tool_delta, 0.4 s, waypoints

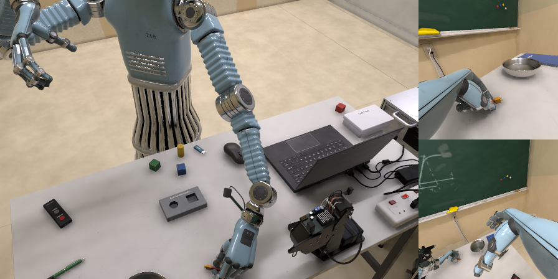R -357 421 731, 73 68 -8, -17 7 -98, 108, tips 16 23 126, 25 155 127, 7 155 127, -11 156 122, -28 156 103. L 19 924 474, -50 86 9, 16 -1 99, 0, tips 18 -71 127, 18 -97 128, 7 -69 81, -10 -63 72, -21 -61 63. Camera 940, 0 68 74, 100 0 0

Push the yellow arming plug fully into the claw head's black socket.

R500500500 L498501502500500500500t501476492i504523491m500500497r500500496l501500496
